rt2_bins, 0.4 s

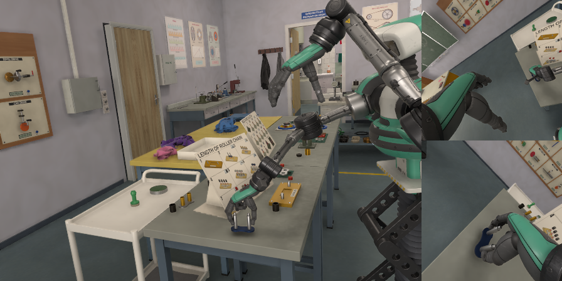R 571 80 49, 1 0 -100, 100 -8 1, 54, tips 16 12 124, 24 81 125, 6 82 125, -10 40 61, -21 39 55. L 387 280 487, 0 0 -100, -100 0 0, 96, tips 15 12 123, 21 -106 124, 4 -106 125, -13 -107 122, -28 -104 102. Base. Camera 455 1129 584, 19 -96 -22, -98 -17 -9

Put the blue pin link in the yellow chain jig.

0 109 91 161 127 129 175 151 128 128 128 128 128 128 128 128 128 128 129 126 128 128 127 128 128 128 128 128 128 0 128 128 128 128 128 128 128 128 128 128 128 128 128 128 128 128 128 128
